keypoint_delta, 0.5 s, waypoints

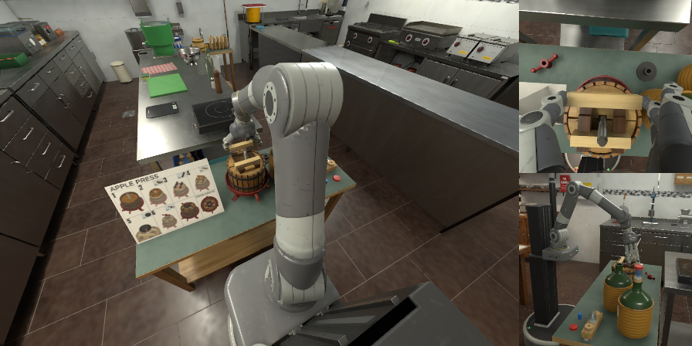R -94 561 691, -15 94 32, 91 0 42, 123, tips 0 -76 176, 30 104 173, 0 71 179, -30 94 176. Base. Camera 834, 0 75 66, 100 0 0

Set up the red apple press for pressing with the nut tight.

R513509471515502506488502493t500531502i500503498m500455498r500501500 B500500500
